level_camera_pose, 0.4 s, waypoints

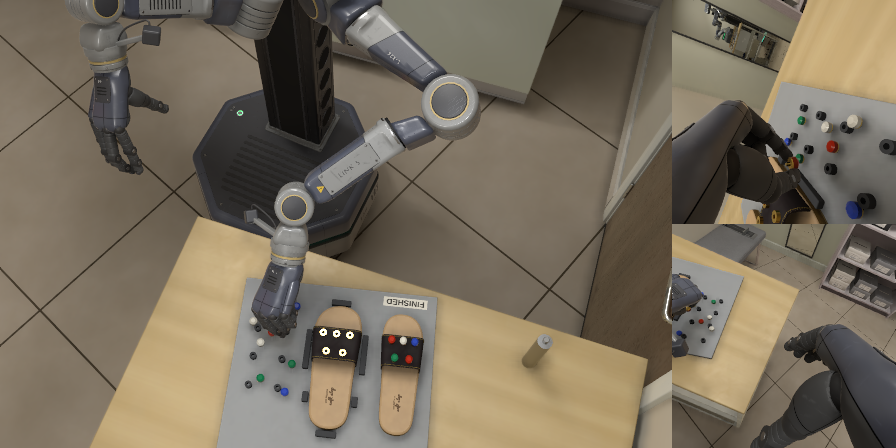R -336 1094 666, 34 94 -4, -33 8 -94, 96, tips 15 -12 123, 21 106 124, 4 106 125, -13 107 122, -28 104 102. L -118 1313 402, 26 89 -38, 59 17 79, 3, tips 15 -33 125, 16 -58 126, 7 -44 65, -10 -41 58, -21 -41 52. Camera 1382, -2 91 42, 100 2 0
R416774416534594496467508406096t500500500i500500500m500500500r500500500l500500500 L471828350526589462559517579003t500500500i500500500m500500500r500500500l500500500

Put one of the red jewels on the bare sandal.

L469826356496596471527529592000t501493498i501507498m500500501
